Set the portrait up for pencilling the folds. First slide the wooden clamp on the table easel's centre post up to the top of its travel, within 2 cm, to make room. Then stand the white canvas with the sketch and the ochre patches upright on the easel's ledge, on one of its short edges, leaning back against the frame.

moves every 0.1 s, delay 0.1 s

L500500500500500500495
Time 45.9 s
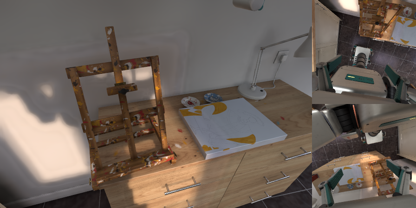C537 R540505298500600500404500474144e613482299 L477498301500600500596500527144e415468257

L500503505501500500500
L500509513503499500486
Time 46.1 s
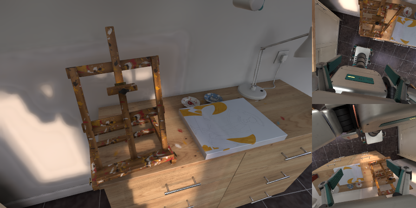C537 R540505298500600500404500474144e613482299 L477498302500600501596500527139e415468257

L500518526507498501500
L500527539510496501494
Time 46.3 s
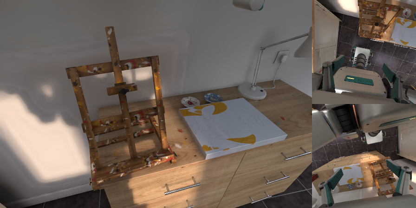C537 R540505298500600500404500474144e613482299 L477500305500600503596499528130e414469259

L500534548513496502500
L501539552514496502500
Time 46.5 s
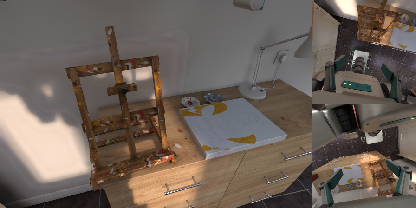C537 R540505298500600500404500474144e613482299 L477505312498600510595499530124e413472263

L501543550514497503500
L501547547514497504500
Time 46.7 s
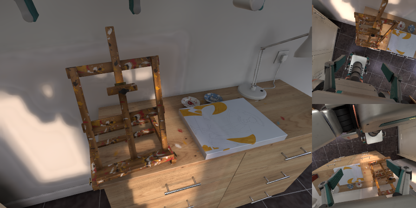C537 R540505298500600500404500474144e613482299 L477512321496598517595498532124e412475267

L501550544513498505500
L502552542513499505500
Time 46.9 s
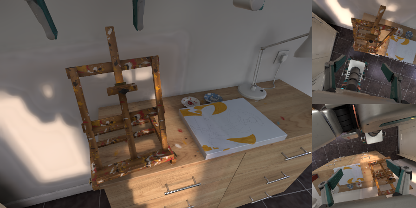C537 R540505298500600500404500474144e613482299 L477520328493597524594498533124e412478271

L502553542513499505500
L502553541513499505500
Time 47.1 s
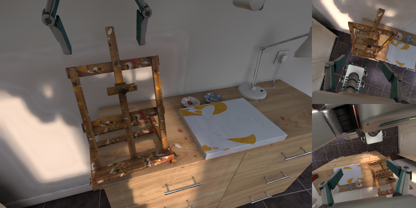C537 R540505298500600500404500474144e613482299 L478529335490595531594499533124e411482274

L501553541513499505500
L501553540513500505500e504526524
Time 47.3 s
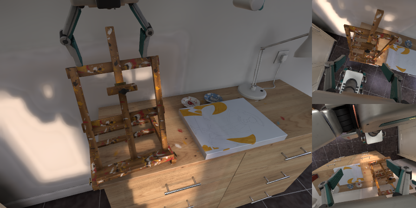C537 R540505298500600500404500474144e613482299 L478535340488593536594499534124e412483276

L501547535512500505500e504524522
L501538528509500504500
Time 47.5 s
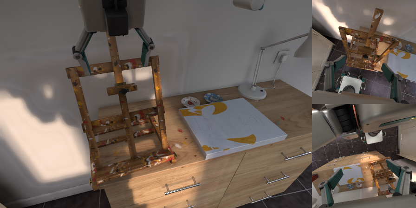C537 R540505298500600500404500474144e613482299 L478546348484589543594500534124e413489282

L501524519507500502500
L500514510504500501500
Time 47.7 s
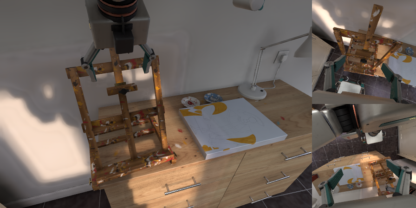C537 R540506298500600500404500474144e613482299 L478551352483587547594500534124e414492284

hold
hold
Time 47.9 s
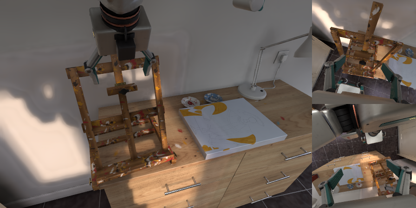C537 R540506298500600500404500474144e613482299 L478552353482586548594500534124e414493285

L500501501
hold
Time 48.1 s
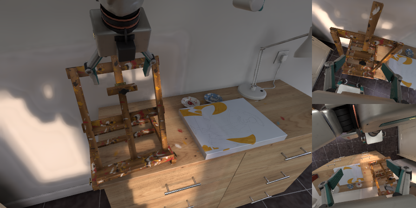C537 R540506298500600500404500474144e613482299 L478552353482586549594500534124e414493285

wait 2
L499507503
L497516507
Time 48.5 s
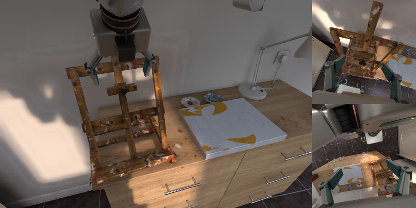C537 R540506298500600500404500474144e613482299 L478552353482586549594500534124e414493285

L495528513
L494536516
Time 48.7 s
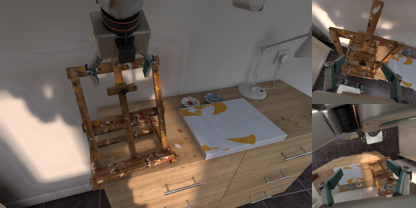C537 R540506298500600500404500474144e613482299 L478554354482586549594500534124e413494286

L494536516
L495529513
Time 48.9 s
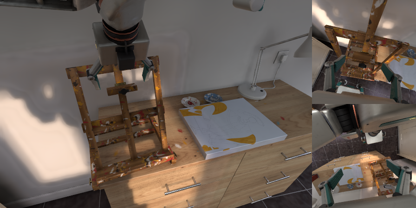C537 R540506298500600500404500474144e613482299 L477561357482586549594500534124e413499289

L497518508
hold
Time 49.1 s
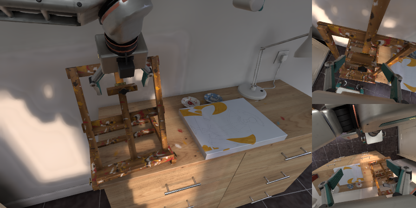C537 R540506298500600500404500474144e613482299 L476566359482586548594500534124e413501290

hold
hold
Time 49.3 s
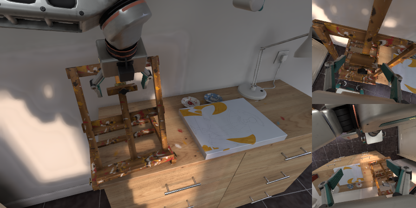C537 R540506298500600500404500474144e613482299 L476567360482586549594500534124e412501290

hold
L500500500500500500460
L500500500500500500460
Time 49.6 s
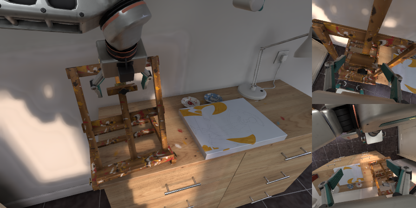C537 R540506298500600500404500474144e613482299 L476567360482586549594500534124e412501290

L500500500500500500460
L500500500500500500460
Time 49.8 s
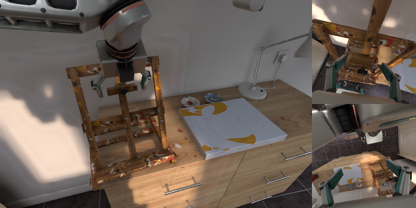C537 R540506298500600500404500474144e613482299 L476567360482586549594500534098e412501290

L501500501500500500460
L501500501500500500490
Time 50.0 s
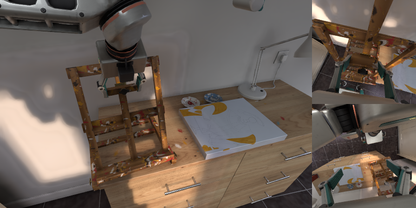C537 R540506298500600500404500474144e613482299 L476567360482586549594500534089e413501290

L501500501500500500490
L501500501500500500490
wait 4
L500492503
L499483506
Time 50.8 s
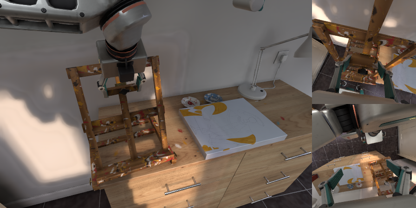C537 R540506298500600500404500474144e613482299 L476567360482586548594500534089e413501290

L497468512
L495456516
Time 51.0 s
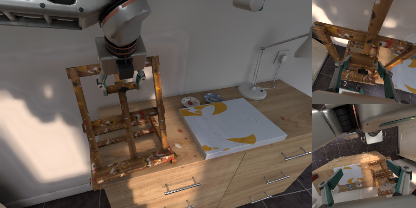C537 R540506298500600500404500474144e613482299 L475565361482586548594500534089e413501290

L494448518
L494444520
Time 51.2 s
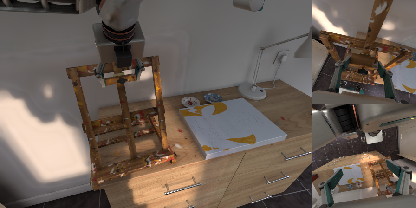C537 R540506298500600500404500474144e613482299 L474556364482586547594500535089e414497288

L494444520
L494445519
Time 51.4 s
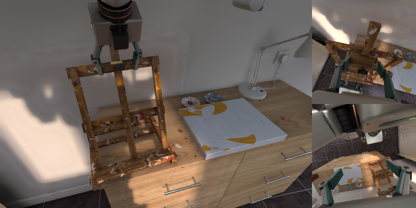C537 R540506298500600500404500474144e613482299 L473547367482587547594500535089e417494286

L495450517e515488493
L496457515
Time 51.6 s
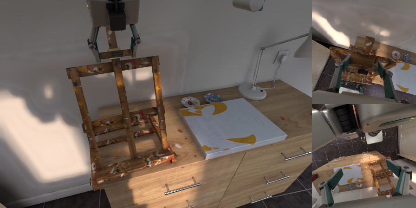C537 R540506298500600500404500474144e613482299 L472539370483587547594500535089e419491285

L497469511
L498478508
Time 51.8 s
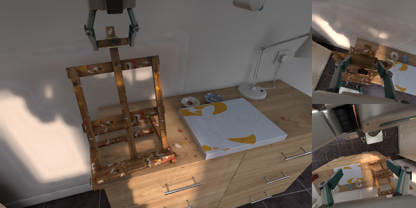C537 R540505298500600500404500474144e613482299 L471534371483587547594500535089e421491285

hold
hold
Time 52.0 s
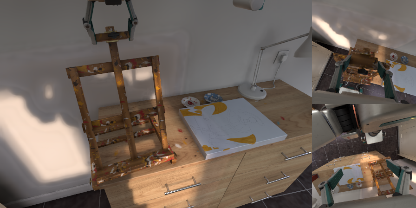C537 R540505298500600500404500474144e613482299 L471530372482586547594500535089e423490284

hold
hold
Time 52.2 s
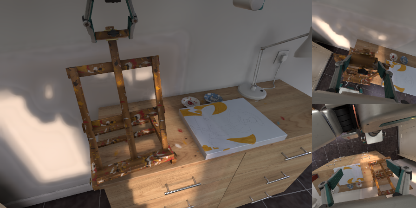C537 R540505298500600500404500474144e613482299 L471530373482586547594500535089e423490284

hold
L501497501502500500533
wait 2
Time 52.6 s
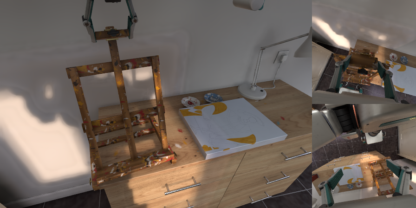C537 R540505298500600500404500474144e613482299 L471530373482586548594500535089e423490284

L501498501
hold
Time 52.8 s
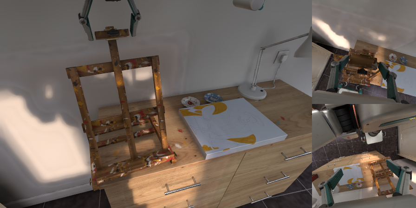C537 R540505298500600500404500474144e613482299 L471529373482586549594500535123e423489284

hold
R500505502498502501500 L501495497
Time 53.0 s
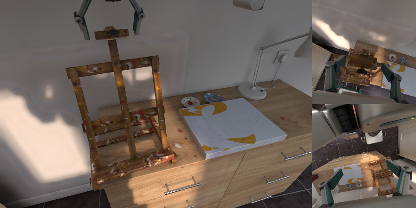C537 R540505298500600500404500474144e613482299 L471529373482585549594500535122e422489284

R501514504493504503500 L503485491
R503527508487508505500 L503473481
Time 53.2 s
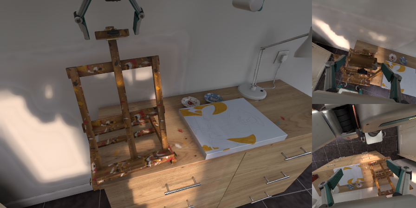C537 R540507298499600498403498475144e614483301 L471528372482585549594500535122e423488283

R504541513480513508500 L499464469
R504549516476517510497 L490462457
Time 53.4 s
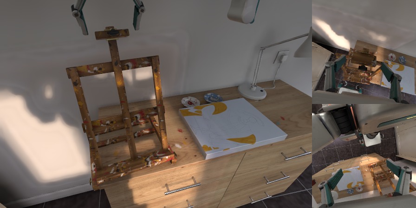C537 R540513300495599488402493481144e616490306 L472523368482585549594500534122e422485280

R503552517473519511500 L478466447
R501550517472519511500 L470471441
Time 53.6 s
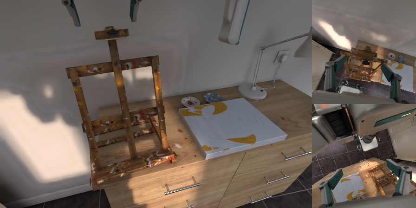C537 R541521303487596475401485494141e621502312 L469517360482585549594499534122e417480275

R499546517472520511500 L465474438
R497541518473520510500e531553499 L464476437
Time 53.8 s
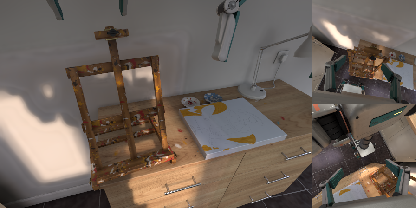C537 R541529306477590462403479507141e627512314 L464512350483585550594499534122e409477268

R496536519473521510500 L464476437
R494532519473521509500 L467478442
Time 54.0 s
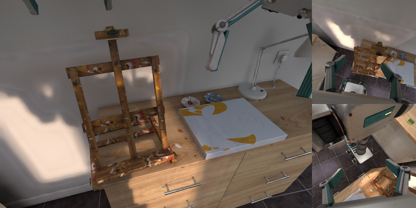C537 R541534308470584454405476518141e629517314 L459509342483585550594499534122e405475264

R493529519473522509500 L472482452
R493528520474522509500 L481488466
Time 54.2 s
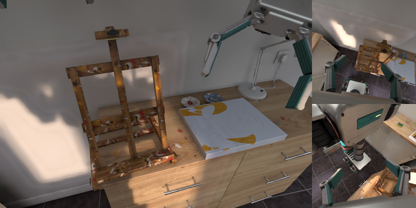C537 R539540312457571444410476537141e635527312 L453505331483585550594499534122e396472254

R493528521474522509500 L489494482
R493528521474522509500
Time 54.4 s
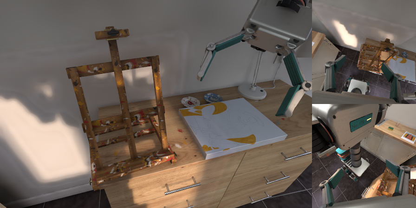C537 R538545315447560440417478551141e639533310 L451503327483585550594499534122e394472251

R493527521474522509500
R494527520474522509500 L499500500499500501500
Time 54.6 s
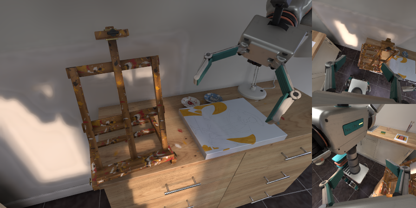C537 R537549318437548439425483564141e642538307 L450503326483585549594499534122e394472250

R496527520474523508500
R499527519474523507500
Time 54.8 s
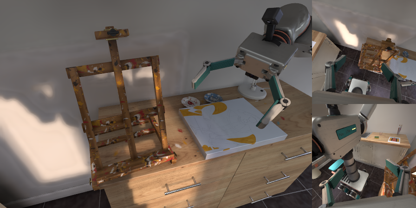C537 R536553321430539441432488572141e643540305 L450503326482585549594500534122e394472250

R501526519475524505500
R503526519475524504500
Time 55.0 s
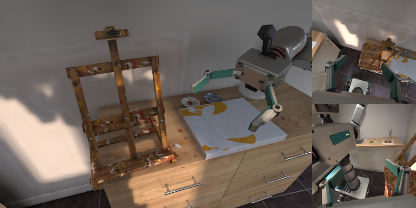C537 R536557324421528445442497582141e646544302 L450503326482585549594500534122e394472250

R506526519475524503500
R509526518475524501500 L500500499
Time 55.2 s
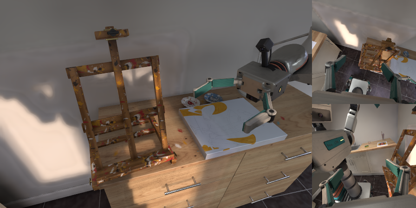C537 R536562328412517456457511590141e650547295 L450503326482586549594500534122e394471250

R512526517475524500500
R514525516475524498500
